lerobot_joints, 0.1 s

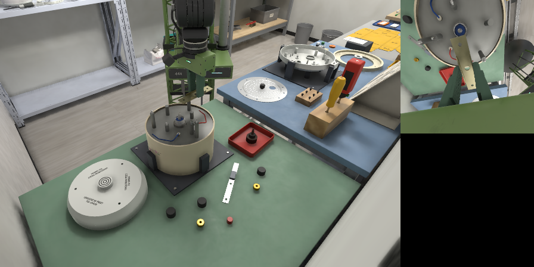R joints 0 24 115 1 42 51, 721 8 199, 0 1 -100, -78 -63 0, 25. Torso joints 568. Base. Camera 1347 -15 585, -75 4 -66, 5 100 0
{"j1.pos": -0.5, "j2.pos": 23.9, "j3.pos": 114.6, "j4.pos": 0.7, "j5.pos": 41.6, "j6.pos": 50.8, "grip.pos": 24, "t1.pos": 568.3, "forward.pos": 0.0, "left.pos": 0.0, "turn_left.pos": 0.0}

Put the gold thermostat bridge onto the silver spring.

{"j1.pos": 2.5, "j2.pos": 26.3, "j3.pos": 111.1, "j4.pos": -0.2, "j5.pos": 42.7, "j6.pos": 49.2, "grip.pos": 10, "t1.pos": 568.3, "forward.pos": 0.1, "left.pos": -0.1, "turn_left.pos": 0.0}
